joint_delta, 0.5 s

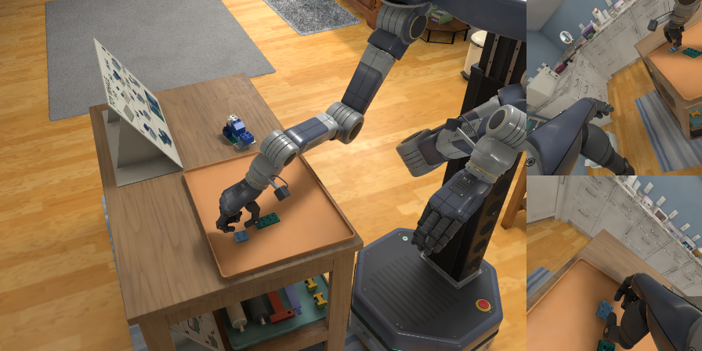R joints -5 43 -15 63 -10 -74 35, 651 -114 32, 0 0 -100, 96 -26 0, 12, tips 17 28 107, 18 66 108, 7 44 74, -10 40 66, -21 39 59. L joints -44 49 66 135 -31 -116 -51, 382 239 180, 0 0 -100, -100 0 0, 96, tips 15 12 123, 21 -106 124, 4 -106 125, -13 -107 122, -28 -104 102. Torso joints 539. Camera 1009 638 920, -38 -65 -65, -84 53 -5

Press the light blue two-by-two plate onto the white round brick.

R499487499479494532510500t500500500i500500500m500500500r500501499l500500500 Lt500500500
